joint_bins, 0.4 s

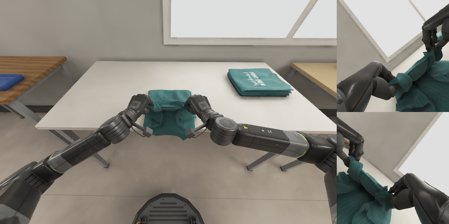R joints 69 51 -83 128 -8 -58 83, 521 -94 910, 62 21 -76, 72 25 65, 1, tips 14 36 125, 23 52 126, 1 52 127, -13 48 122, -28 49 109. L joints 42 41 -51 126 -1 -55 55, 526 84 909, 61 -23 -76, -71 27 -65, 0, tips 15 -34 124, 22 -49 125, 3 -49 126, -13 -47 121, -28 -48 109. Torso joints 224. Base. Head 0 42. Camera 129 0 1309, 67 0 -75, 0 -100 0

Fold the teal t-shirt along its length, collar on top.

100 131 125 135 84 124 142 1 128 128 128 128 128 128 128 128 128 128 128 128 128 128 128 94 131 131 136 87 143 142 0 128 128 128 128 128 128 128 128 128 128 128 128 128 128 128 128 128 128 128 128 128
